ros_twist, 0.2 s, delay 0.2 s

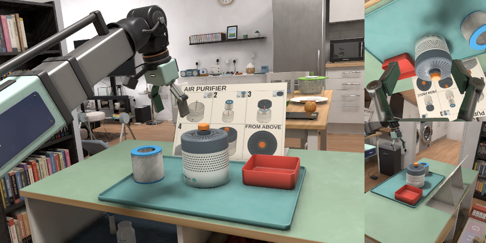R 680 -99 257, 28 -4 -96, 32 95 5, 82. Camera -44 -493 405, 87 44 -21, 43 -90 -8

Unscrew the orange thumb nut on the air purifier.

twist: {linear: {x: 0.084, y: -0.008, z: -0.025}, angular: {x: 0.35, y: 0.10, z: -1.31}}
gripper: {position: 0.052}
